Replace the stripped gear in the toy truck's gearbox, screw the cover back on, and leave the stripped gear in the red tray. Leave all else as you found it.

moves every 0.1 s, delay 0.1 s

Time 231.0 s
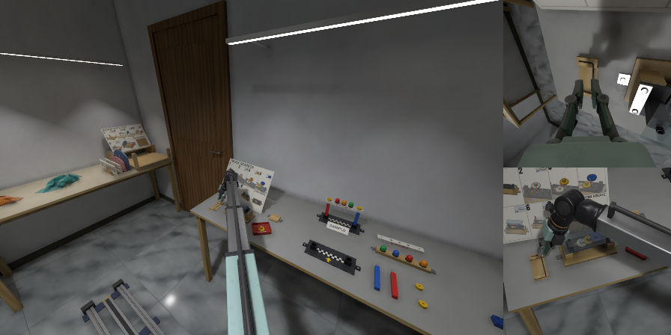C525 R448674513467590530578543455013e470622470

R496450488516499480540
R498457474517500479540
R500464460517500478540
R501473447517500477539
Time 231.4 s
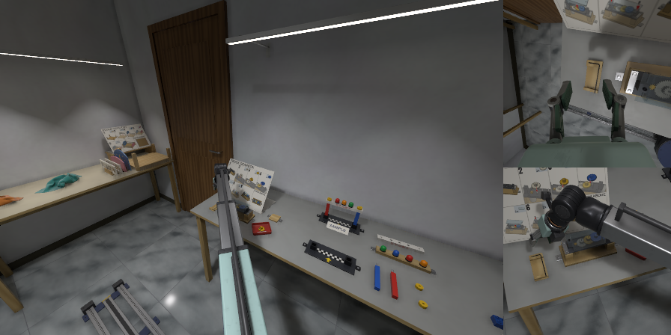C525 R447658509486588545587532463057e460611460

R502478440517500477500
R502483436516500477500
R503484438516501478500
R502486448513501482500
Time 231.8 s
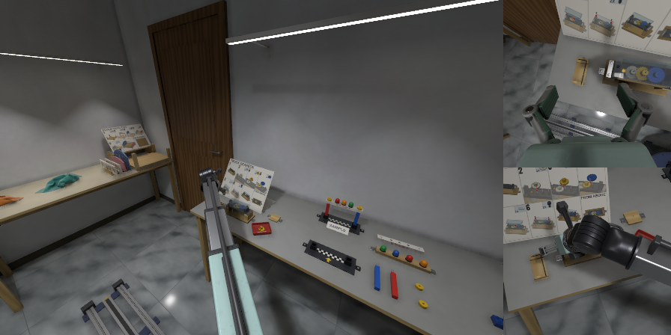C525 R448649486513576563594511468096e448610423

R502489462510501487500
R501494479505500492500
hold
hold
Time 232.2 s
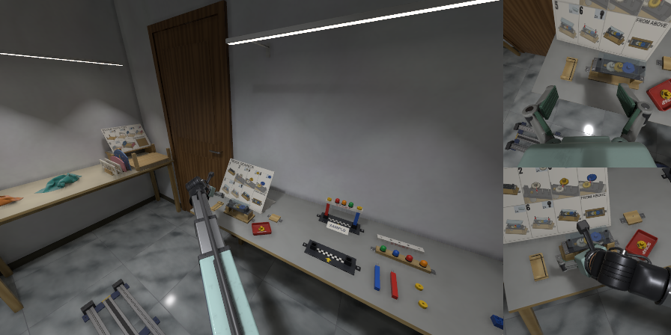C525 R448645473524566571595500468096e444612410

hold
hold
hold
hold
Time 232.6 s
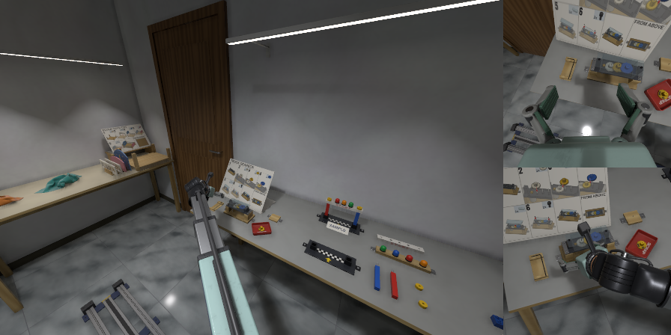C525 R448645473524566571595500468096e444612410

hold
hold
hold
hold
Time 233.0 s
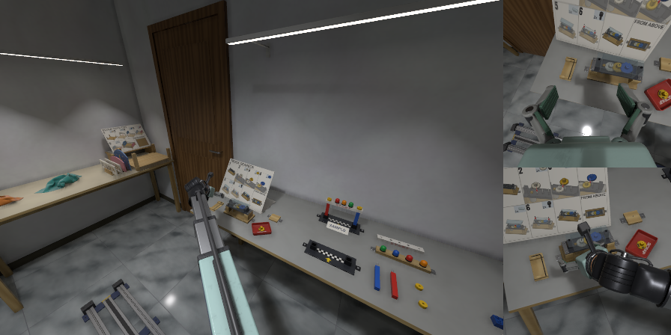C525 R448645473524566571595500468096e444612410

done
